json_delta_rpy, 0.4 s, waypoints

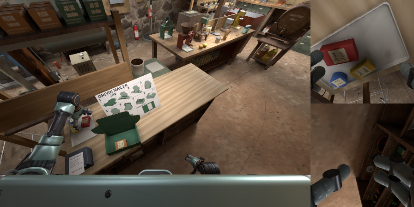R 235 -247 814, 29 3 -96, 60 77 21, 30, tips 0 -24 146, 12 23 147, -12 23 147. L 448 487 994, -3 25 -97, -100 1 3, 99, tips 0 59 145, 12 -57 147, -12 -57 147. Base. Head 0 53. Camera 126 1 1619, 60 0 -80, 0 -100 0

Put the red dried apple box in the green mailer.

{"right": {"position": {"x": 0.0, "y": 0.1, "z": -0.1}, "rotation": {"roll": 0.1, "pitch": 0.0, "yaw": 0.0}, "thumb": {"thumb_x": 0.0, "thumb_y": -0.2, "thumb_z": -0.2}, "index": {"index_x": 0.0, "index_y": -0.6, "index_z": 0.2}, "middle": {"middle_x": 0.0, "middle_y": -0.5, "middle_z": -0.1}}, "left": {"position": {"x": 58.0, "y": 45.5, "z": -49.7}, "rotation": {"roll": 0.4, "pitch": -1.8, "yaw": 16.7}, "thumb": {"thumb_x": 0.0, "thumb_y": 0.2, "thumb_z": 0.0}, "index": {"index_x": 0.0, "index_y": 0.1, "index_z": -0.1}, "middle": {"middle_x": 0.0, "middle_y": -0.4, "middle_z": 0.0}}, "base": {"forward": -0.2, "left": -0.2, "turn_left": 0.0}}
